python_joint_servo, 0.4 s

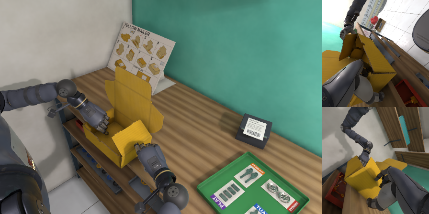R joints 8 25 -23 107 102 -52 -88, 439 -6 881, 32 72 -62, -10 68 73, 37, tips 15 11 124, 15 82 125, 7 43 75, -10 40 66, -22 39 59. L joints -7 51 -7 130 62 -65 -58, 402 240 839, 41 13 -90, -13 99 8, 39, tips 14 -9 124, 13 -82 125, 6 -44 71, -10 -41 63, -21 -39 57. Torso joints 676. Base. Camera 133 -424 1501, 53 59 -61, 77 -64 6
right.servo_j([0.135, 0.435, -0.409, 1.861, 1.786, -0.909, -1.534])
right.gripper.move(0.037)
right.move_thumb(0.015, 0.011, 0.124)
right.move_index(0.015, 0.082, 0.125)
right.move_middle(0.007, 0.043, 0.075)
right.move_ring(-0.010, 0.040, 0.066)
right.move_little(-0.022, 0.039, 0.059)
left.servo_j([-0.114, 0.897, -0.123, 2.261, 1.085, -1.139, -1.014])
left.gripper.move(0.039)
left.move_thumb(0.014, -0.009, 0.124)
left.move_index(0.013, -0.082, 0.125)
left.move_middle(0.006, -0.044, 0.071)
left.move_ring(-0.010, -0.041, 0.063)
left.move_little(-0.021, -0.039, 0.057)
torso.move(0.676)
base.move(0.000, 0.000, 0.000)

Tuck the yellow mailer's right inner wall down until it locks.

right.servo_j([0.210, 0.381, -0.535, 1.914, 1.587, -0.822, -1.344])
right.move_index(0.015, 0.083, 0.125)
right.move_middle(0.007, 0.044, 0.074)
right.move_ring(-0.010, 0.041, 0.066)
right.move_little(-0.021, 0.039, 0.059)
left.servo_j([-0.106, 0.882, -0.154, 2.246, 1.033, -1.144, -1.005])
left.gripper.move(0.036)
left.move_thumb(0.015, -0.013, 0.124)
left.move_index(0.015, -0.079, 0.125)
left.move_middle(0.006, -0.044, 0.072)
left.move_ring(-0.010, -0.041, 0.064)
left.move_little(-0.021, -0.039, 0.058)
torso.move(0.675)
